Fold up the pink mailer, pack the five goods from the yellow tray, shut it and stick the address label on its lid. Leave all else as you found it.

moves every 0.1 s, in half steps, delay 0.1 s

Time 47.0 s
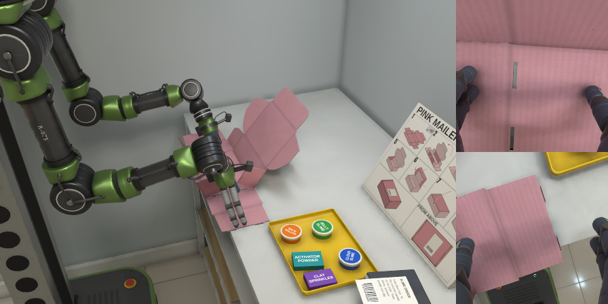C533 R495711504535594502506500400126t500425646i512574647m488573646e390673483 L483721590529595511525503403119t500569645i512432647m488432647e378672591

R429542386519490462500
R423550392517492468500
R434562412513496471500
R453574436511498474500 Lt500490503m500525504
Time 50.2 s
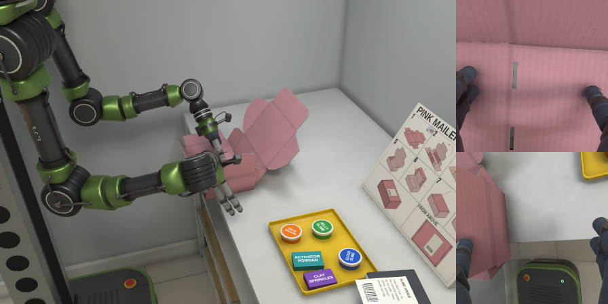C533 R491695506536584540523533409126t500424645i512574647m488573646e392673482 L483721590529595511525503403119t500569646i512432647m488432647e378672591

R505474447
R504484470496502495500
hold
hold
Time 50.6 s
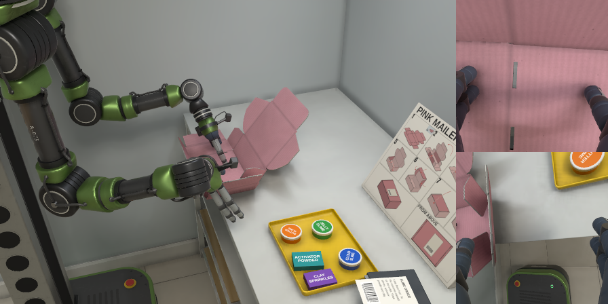C533 R491692497541583537524530408126t500425645i512574647m488573646e393673482 L483721590529595510525503403119t500569646i512432647m488432647e378672592

hold
hold
R502496501 L494522501
R502482501e500482500 L494510501e498482499
R502464501e500464500 L494490501m500522504e498464499
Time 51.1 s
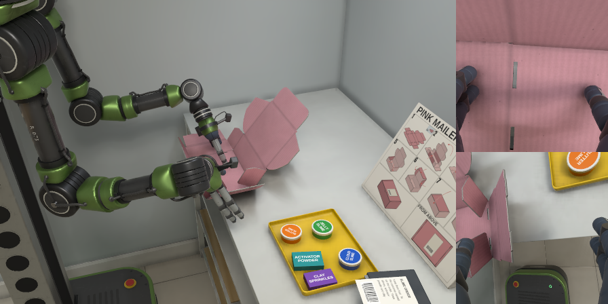C533 R492691497541584537524529407126t500425645i512574647m488573646e393672482 L483721590528595510525503403119t500569646i512432647m488433647e378671591

R499444502e500448500 L496468500e498448499
R497434501e500442500 L496446500e500442500
R496430500e501440498 L497432501t500503499m500499500e500440500
R496438500e500440500 L496434500t500507498m500484498e500440500
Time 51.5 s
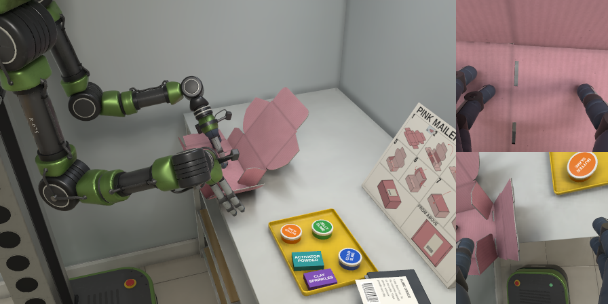C533 R492683497541584536524529407126t500425645i512574647m488573646e393664482 L483716590528596510525503403101t500561648i512432647m488453651e377663591

R496454500e497442501 L497452501t500508498m500481497e502442501
Lt500505498m500486497
hold
hold
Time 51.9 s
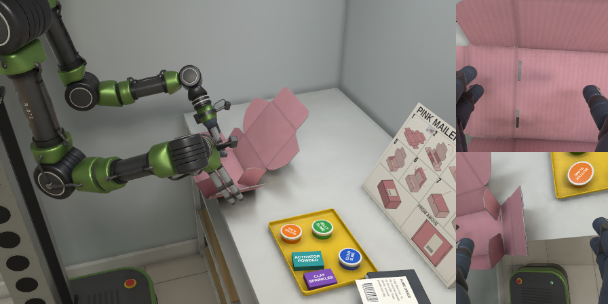C533 R492677497541584536524529407126t500425645i512574647m488573646e393657482 L483709590528596510525503403118t500568646i512432647m488434648e377656591

Lm500498499
hold
hold
hold
R498502546491500504500t500507500i500494500m500493500 L496470502500498500500t500506500i500494500m500494500
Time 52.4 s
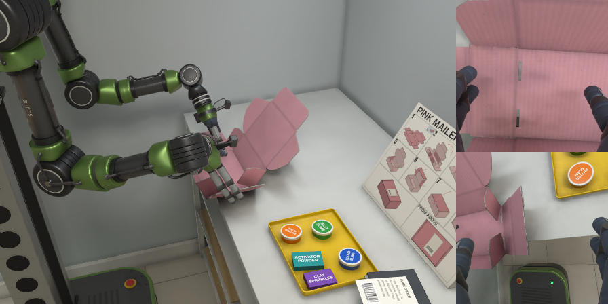C533 R492676497541584536524529407126t500425645i512574647m488573646e393657482 L483709590528596510525503403120t500569645i512432647m488432647e377656591

R498508591481498507500t500513500i500488500m500488500 L493442507502496501500
R497512630475498510500t500512500i500489500m500488500 L483428520503494499500
R497512646472498511500t500511500i500490500m500489500 L473432533504492500500i500499500
R497512651472498511500t500512500i500489500m500488500 L456450548506490499500
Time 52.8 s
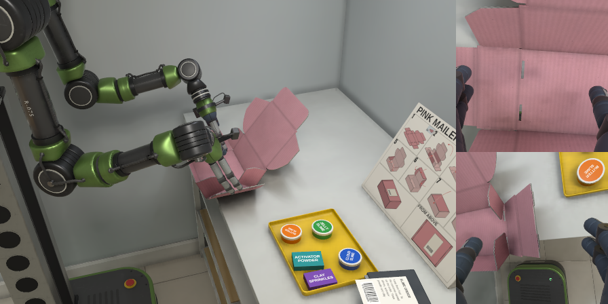C533 R492678510537588529523521405107t500437646i512562647m488561647e393657483 L482701592528595511527504404126t500575645i512426647m488426647e376656592

R497512653470496510500t500512500i500489500m500488500 L446464561507488500500
R495516652471496508500t500511500i500489500m500488500 L436478569509488501500
R494524651473496509500t500511500i500489500m500488500 L434484572510488499500
R492540643476496504500t500511500i500489500m500490500 L428490571510488499500
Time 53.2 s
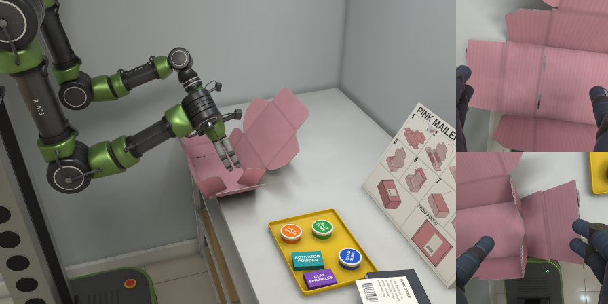C533 R492681533531594514524507403080t500451646i512549647m488547647e401656486 L474695601527595516532507406126t500575645i512426647m488426647e369657591

R490558635480498502500t500504500i500491500m500495500 L426492567510488499500
R489578613484498499500t500504500i500496500m500496500 L421492559508490498500
R489594587489498498500t500503500 L417494547507492500500
R491602556t500511498i500494499m500492499 L409496529507494500500
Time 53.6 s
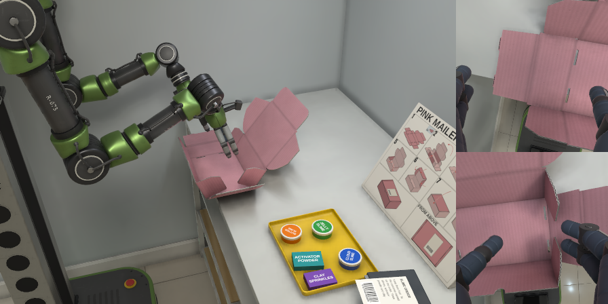C533 R491692554529596503525495403063t500460646i512540647m488539647e406655492 L461694613527594523538511408126t500575645i512426647m488426647e359657589

R494608529t500504499i500496499m500497499 L404500511504494500500
R497608512t500499500i500499500m500501500 L402506496
R496608502 L404514488
R498600499 L415528485
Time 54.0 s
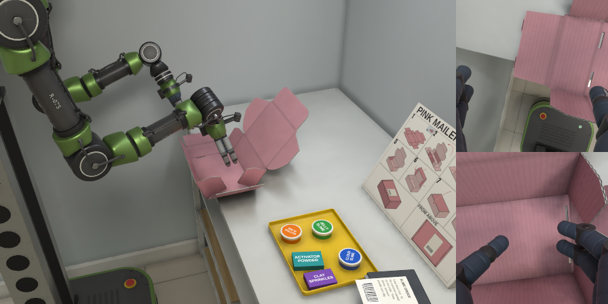C533 R490707558529596502526494403056t500463645i512537646m488536646e406655493 L448694614526593525540513409126t500575645i512426647m488426647e346656583

R498590499 L428544491
R498572499t500499500 L448564501
R498554499 L466574510
R499532497 L479560511
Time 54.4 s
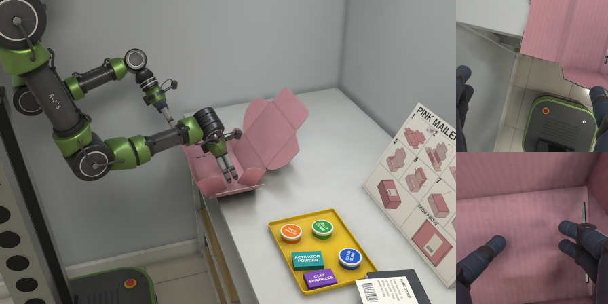C533 R490720558530595503526495403059t500462645i512537647m488538647e406655493 L438701613526593525541513409126t500575645i512426647m488426647e338653578

L489536507
R498522496t500498501
hold
Rm500500501
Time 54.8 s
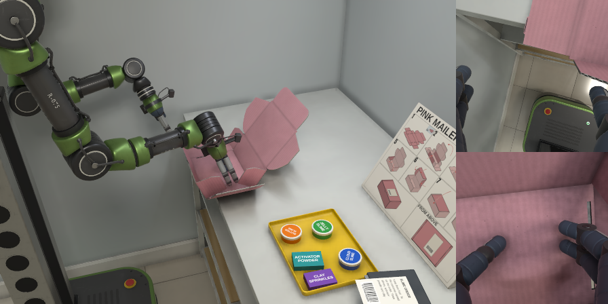C533 R490720558530595504526496403059t500462645i512537647m488538646e406655493 L436707614526593525541513410126t500575645i512426647m488426647e338653577

R498522496497500501500
Rt500497502 L504504500
Rm500500502 L515522509499502494500
Rt500496502 L530538521497502489500
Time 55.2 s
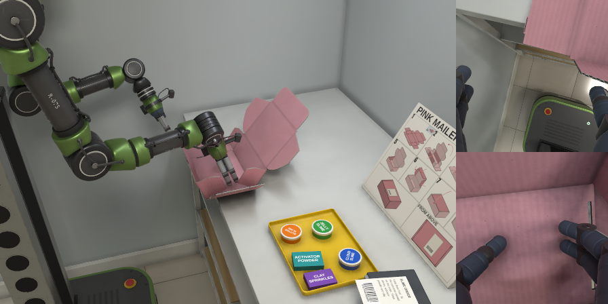C533 R490720559530595504526496404058t500463645i512537647m488539646e406655493 L436708615527593525540513409126t500575645i512426647m488426647e338653577

Rm500499502 L553536525496504488500
Rt500495501 L574520525494504491500
L590504511494506499500
Rt500495501m500500501 L596496496497510505500
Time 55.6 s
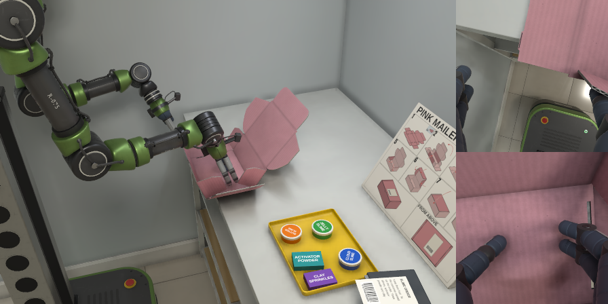C533 R490720558530595504526495404058t500462646i512537647m488538647e406655493 L445712618532592522539508408126t500575645i512426647m488426647e346655581

L596494474498514515500
Rt500494501 L590494457500516526500
L579498441501520533500t500501500
L566502428500522538500
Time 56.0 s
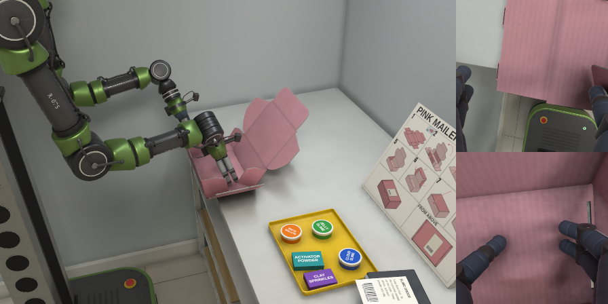C533 R490720558530595504526495404058t500462646i512537647m488538647e406655493 L460712611521596519528513405126t500574646i512426647m488426647e360657589

Rt500493501 L545510420499524537500
L527516418496526533500t500502499
L507520427495524527500
L495518443495520523500
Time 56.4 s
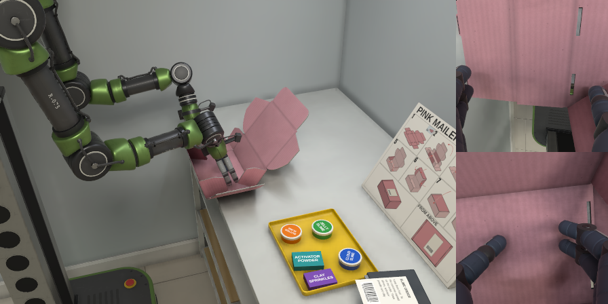C533 R490720558530595504526496404059t500462646i512537647m488538647e406655493 L464714600508598517515515402126t500574646i512426647m488426647e373657592

Rt500492500 L491514461495514516500t500502499
L496506483498508508500
Rm500501501 L504496509499498497500
L512488533502490489500
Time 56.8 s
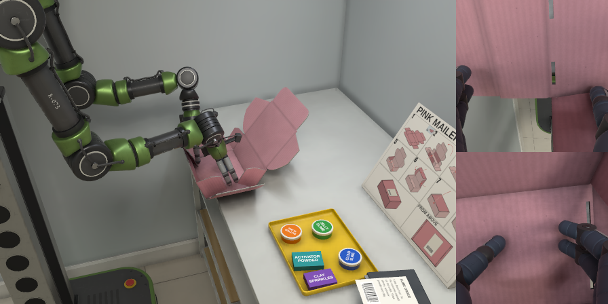C533 R490720558530595503526495404059t500461645i512537647m488537646e406655493 L463715596503599515509515401126t500576645i512426647m488426647e375656592

Rm500502501 L511482551503484483500
L507480561504482482500
L496482563503482480500
Rt500492501m500502501 L486484564502482478500
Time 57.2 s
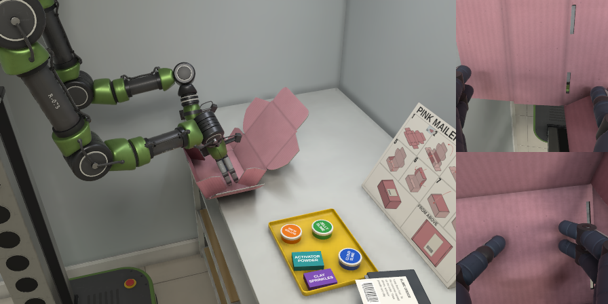C533 R490720558530595503526495404059t500461645i512537647m488537646e406655493 L464712606512598517520515403126t500576645i512426647m488426647e372657592

Rm500503501 L477488564502484478500t500499501
L475490560501486479500
L480492544502490485500
Rt500492502 L489496526501494491500
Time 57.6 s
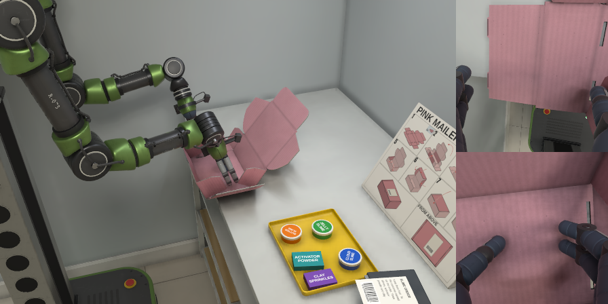C533 R490720558530595504526495404059t500461645i512537647m488537646e406655493 L461710614520596519528512405126t500575646i512426647m488426647e365657591

hold
Rm500503502
hold
Rt500491501
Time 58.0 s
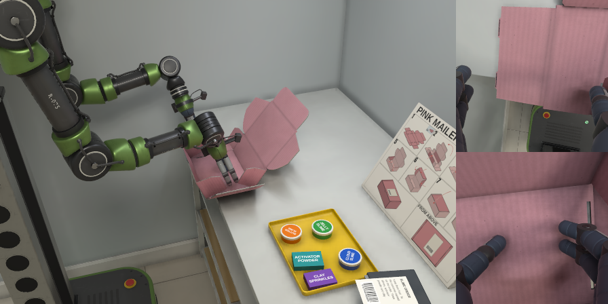C533 R490720558530595504526496404059t500462646i512537647m488537647e406655493 L461710615522596519529512405126t500575646i512426647m488426647e363657590

Rt500491501
Rm500504501
Rt500490501 L502502501
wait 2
Rm500505501 L523504542494490506500
L543508583489480510500
L563510614484474514500
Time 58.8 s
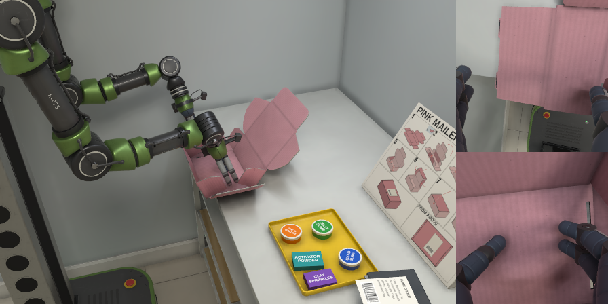C533 R490720558530595504526496404059t500461646i512537647m488537647e406655493 L462711617520596518531511406126t500575646i512426647m488426647e368657592

Rt500490500 L576510624484472518500
L594510610485478521500
Rt500489500 L612510588488484523500
L621512558491492523500
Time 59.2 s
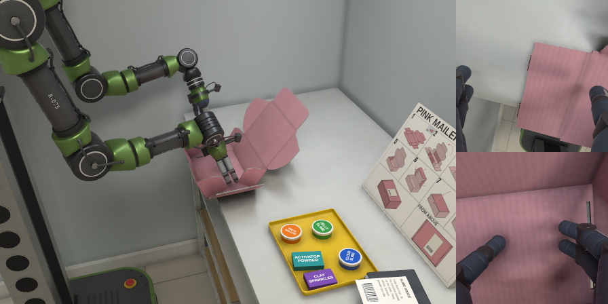C533 R490720558530595504526495404059t500461645i512537647m488537646e406655493 L476713636507599511543507410126t500575646i512426647m488426647e390652605

Rm500506502 L617514527493496519500
L587518485
L551522452496500502500
L500510439498500496500
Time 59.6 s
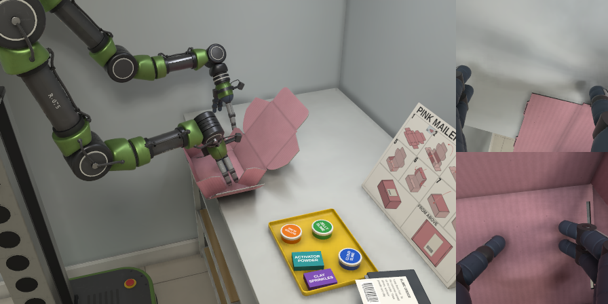C533 R490720558530595503526495403060t500461645i512537647m488538646e406655493 L490715639498600508544508411126t500575646i512426647m488426647e408642612

Rt500489501 L461494445
L435478453499498494500
Rm500507501 L424472456500498496500t500500499
L426472445504494493500
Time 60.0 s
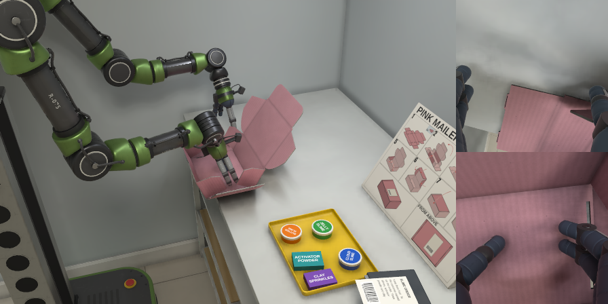C533 R490720558530595503526495403060t500461645i512537647m488537647e406655493 L485714630501600507545506411126t500575646i512426647m488426647e397649606

L434474431511490490500
L447482418516486486500
L462490409518482483500
L481500406519478481500t500501500
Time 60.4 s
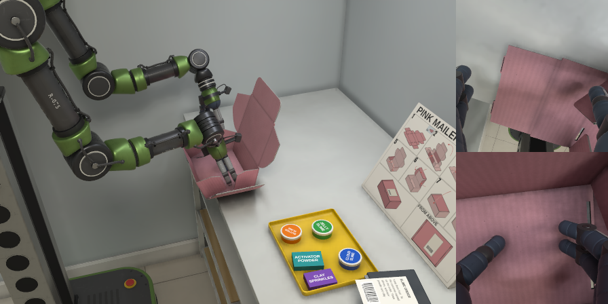C533 R490720558530595504526495403060t500461645i512537647m488538646e406655493 L476710620506599513550508414126t500574645i512426647m488426647e381655596

L496510404518476478500t500502500
Rm500507502 L512520411515474479500
Rt500490502 L525528421513476480500t500502499
Rm500508502 L535530439510478483500
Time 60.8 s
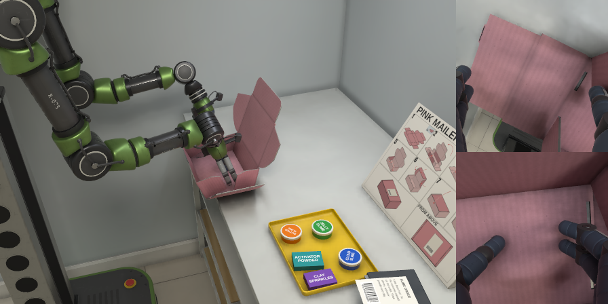C533 R490720558530595504526495403060t500461645i512537647m488537646e406655493 L475712606514596524562510422126t500575646i512426647m488426647e371657591

L536528457508482486500
Rt500489501m500508501 L528520473
L515510488
L493494507499504502500
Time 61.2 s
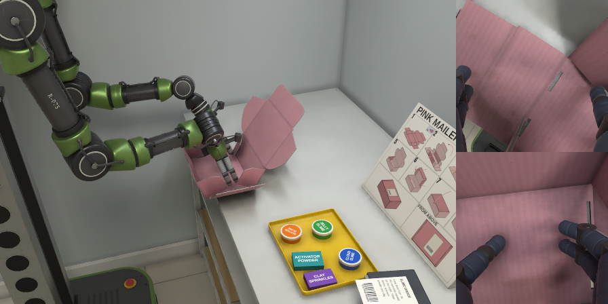C533 R490720558530595504526496403060t500461646i512537647m488538647e406655493 L480716599518594529570509429126t500576645i512426647m488426647e372657590

Rt500489500 L474482524494510506500
L465474542492516509500
L466472552492518514500
Rm500509501 L472474560492520514500
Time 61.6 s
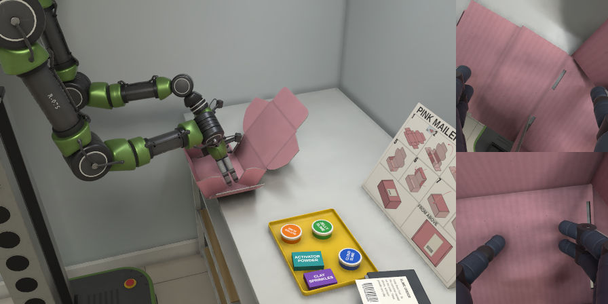C533 R490720558530595504526496403060t500461646i512537647m488537647e406655493 L476713603517595526566509425126t500576645i512426647m488426647e370657591

L480478567491520515500t500500501
L486480572489518514500t500499501
L494484571490516513500
L496490552492512509500t500499500
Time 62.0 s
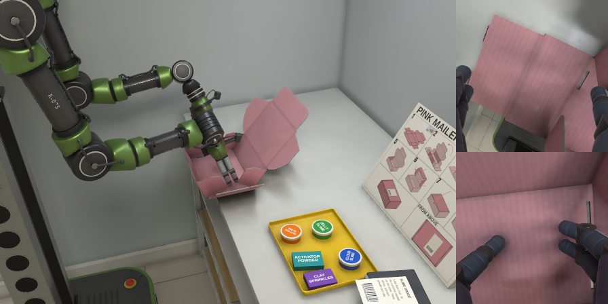C533 R490720558530595504526496403060t500461646i512537647m488538647e406655493 L472709614511598519556509418126t500575646i512426647m488426647e374656593

hold
R498524496m500509501 L499498513
Rt500489500
hold
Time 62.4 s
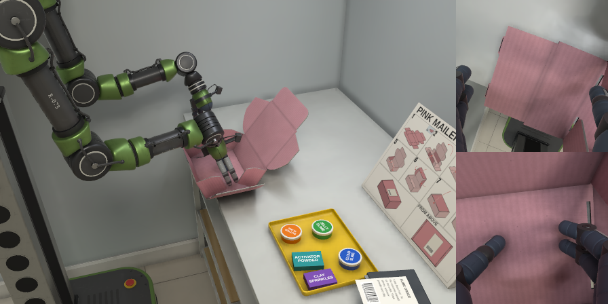C533 R490720558530595504526496403060t500461646i512537647m488538647e406655493 L472708618510598516553509416126t500575646i512426647m488426647e376656595

hold
Rm500510501 L502506532478512494500t500504498i500496498m500496498
L502508558453520488500t500513492i500487492m500488492
Rt500491501 L504502559434508490500t500513491i500487491m500487491
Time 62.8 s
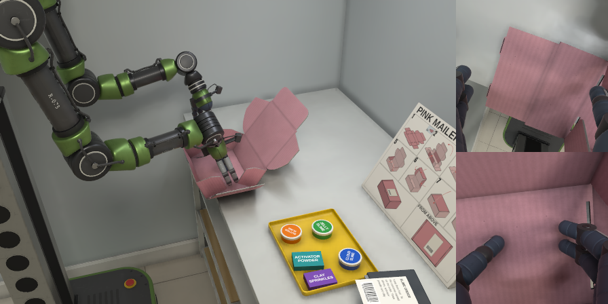C533 R490720558530595504526496403061t500460645i512537647m488537646e406655493 L472709621512599508549501413126t500580643i512422644m488422645e378656597

L506494536426488499500
Rm500511501 L506484501427468511500t500504497i500495497
L507480474431454524500
Rm500508501 L506476457435448533500m500499500
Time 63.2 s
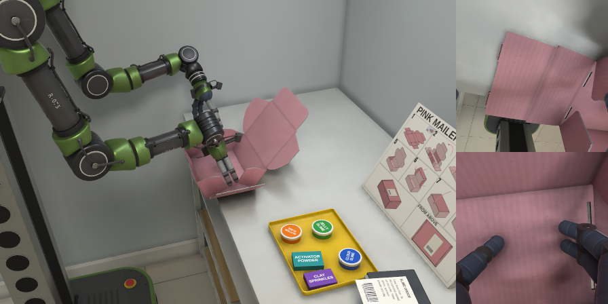C533 R490720559530595504526496403062t500460645i512537647m488540646e406655493 L473708623511595471559470425126t500589637i512412638m488413638e385653605

Rt500492501m500507501 L505476449437444537500
Rm500506501 L508476446436444538500
L506478445437444537500
Rt500493501 L506478445437444537500
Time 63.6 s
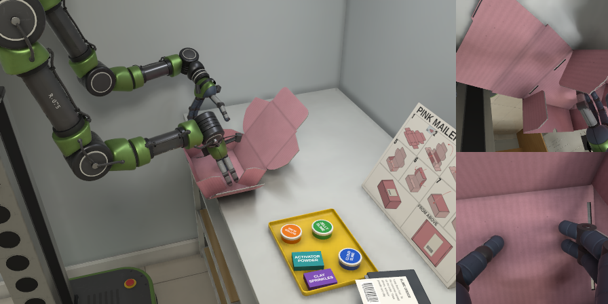C533 R490720558530595504526496403062t500460645i512537647m488540646e406655493 L474704615506584446581465454126t500589636i512412638m488412638e385653605

Rm500505502 L504478444439442538500
L504478444438442539500
L504478444436442538500
Rt500494501m500504501 L504482444436444538500
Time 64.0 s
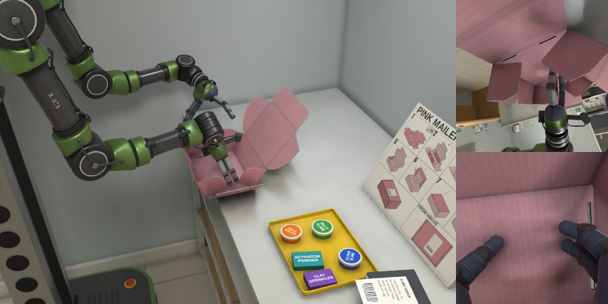C533 R490720558530595504526496403062t500459646i512537647m488540647e406655493 L474700606511564424596474492126t500589636i512412638m488412638e380655602

L509486444435446537500
Rt500495501m500504501 L526502446429456531500
L539516449427468528500
Rm500503501 L531528461440480522500
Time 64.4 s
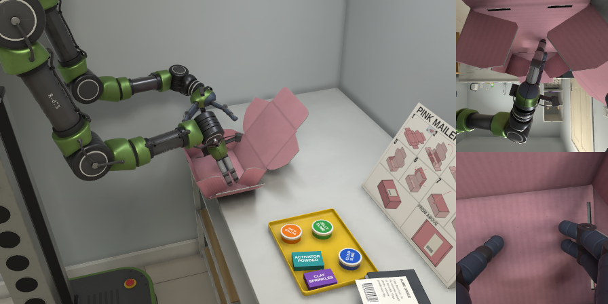C533 R490720558530595504526496403062t500459646i512537647m488540647e406655493 L477698596524533409597499525126t500589637i512412638m488412638e377656599

L511530471460490520500
Rt500496501m500502501 L488524478
L473514479492498505500
L466508475
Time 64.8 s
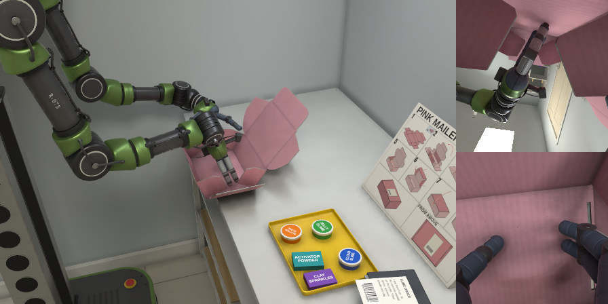C533 R490720558530595504526496403062t500460646i512537647m488540647e406655493 L478702592526519405595512529126t500589636i512412638m488412638e378655599

Rt500496501m500501501 L463506472502500497500
Rt500497501 L464508471502500497500
Rm500500501 L466512472505500496500
L466516475509500494500
